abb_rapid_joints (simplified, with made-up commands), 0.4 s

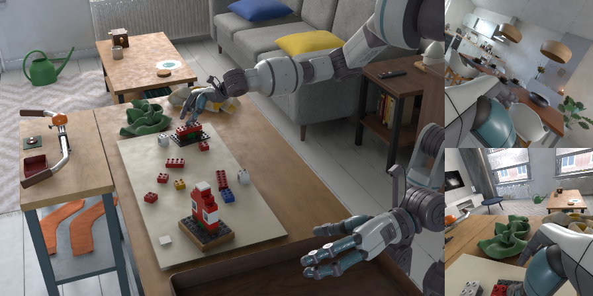R joints -19 39 37 103 7 -59 112, 396 -845 79, 63 -15 -76, -26 -97 -2, 24, tips 22 27 153, 22 89 154, 9 54 90. L joints 28 25 -17 114 12 -41 83, 762 120 287, 57 -72 -39, -82 -53 -22, 119, tips 21 14 152, 30 -130 154, 6 -130 154. Torso joints 546. Base. Camera 1413 649 1030, -53 -67 -52, -77 64 -4
T_ROB_R: MoveAbsJ [-19.4,38.8,36.9,102.8,7.2,-58.5,112.0], v10, fine, tool0;
T_ROB_R: g_MoveTo 24.0;
T_ROB_R: Set_thumb [22.3,27.5,153.2];
T_ROB_R: Set_index [22.3,89.3,154.3];
T_ROB_R: Set_middle [8.8,54.4,90.3];
T_ROB_L: MoveAbsJ [27.9,24.7,-17.4,113.6,11.9,-40.9,83.3], v10, fine, tool0;
T_ROB_L: g_MoveTo 119.0;
T_ROB_L: Set_thumb [21.4,13.5,151.9];
T_ROB_L: Set_index [29.9,-129.6,153.6];
T_ROB_L: Set_middle [5.8,-130.1,154.5];
Set_torso [545.6];
Set_base [0.0,0.0,0.0];

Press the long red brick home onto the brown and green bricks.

T_ROB_R: MoveAbsJ [-19.0,37.7,35.4,100.5,5.5,-56.0,112.8], v60, fine, tool0;
T_ROB_R: g_MoveTo 25.4;
T_ROB_R: Set_thumb [20.4,26.0,153.1];
T_ROB_R: Set_index [22.6,88.6,154.3];
T_ROB_R: Set_middle [8.8,54.5,92.5];
T_ROB_L: MoveAbsJ [28.3,24.4,-17.6,113.3,11.7,-41.1,83.2], v20, fine, tool0;
T_ROB_L: Set_thumb [21.3,13.5,151.9];
